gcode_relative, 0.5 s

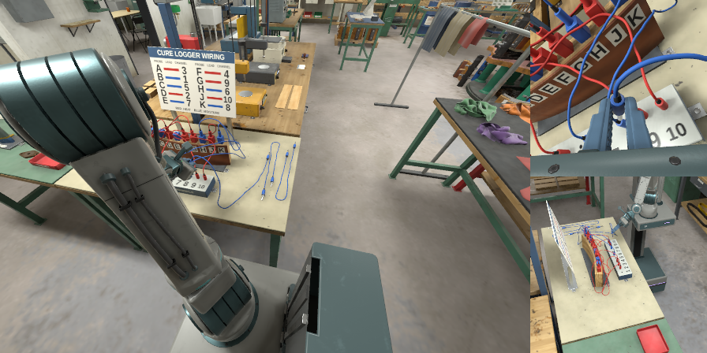R 350 -398 167, 13 -78 -61, -86 22 -46, 12. Base. Head -77 47. Camera -59 72 680, 15 -66 -73, -97 -22 0

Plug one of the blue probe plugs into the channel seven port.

G91 G1 X54.2 Y7.4 Z-13.4 A0.0 B15.1 C14.8 S0.1
